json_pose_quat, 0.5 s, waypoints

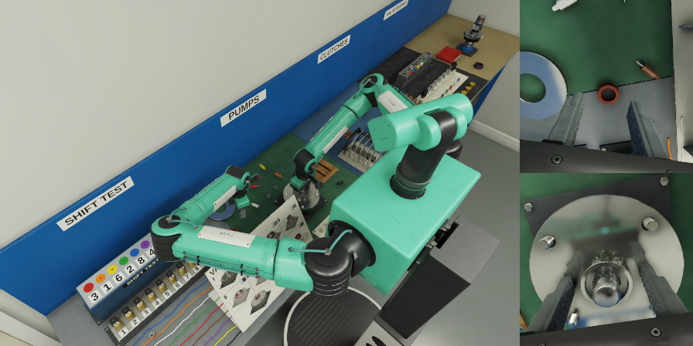R 464 -144 75, 0 0 -100, -4 100 0, 70. L 546 133 140, 0 0 -100, -94 34 0, 45. Base. Camera -68 572 1273, 47 -42 -77, -69 -73 -2
{"right": {"position": [0.464, -0.144, 0.075], "rotation": [0.002, 0.019, -1.000, 0.000], "gripper": 0.070}, "left": {"position": [0.546, 0.133, 0.140], "rotation": [0.001, -0.574, 0.819, 0.000], "gripper": 0.045}, "base": [0.000, 0.000, 0.000]}

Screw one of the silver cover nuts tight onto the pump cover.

{"right": {"position": [0.464, -0.144, 0.122], "rotation": [0.002, 0.020, -1.000, 0.001]}}
